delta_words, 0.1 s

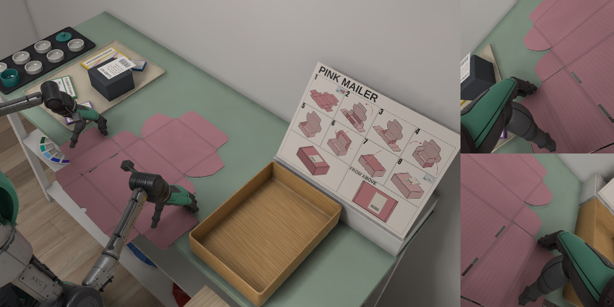R -165 1121 762, -13 98 -15, 69 20 69, 96, tips 15 -12 123, 21 106 124, 4 106 126, -13 107 122, -28 104 102. L -452 1120 1054, -15 98 -15, -69 -21 -69, 96, tips 15 12 123, 21 -106 124, 4 -105 126, -13 -107 122, -28 -104 102. Base. Camera 1947, 0 75 66, 100 0 0

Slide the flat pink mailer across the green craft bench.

R right 10 up 28 away 11 tipaway 2 cw 1 tipleft 3t500500500i500500500m500499501r500500500 L right 7 up 21 near 10 tipaway 0t500500500i500500500m501499500 B500500500
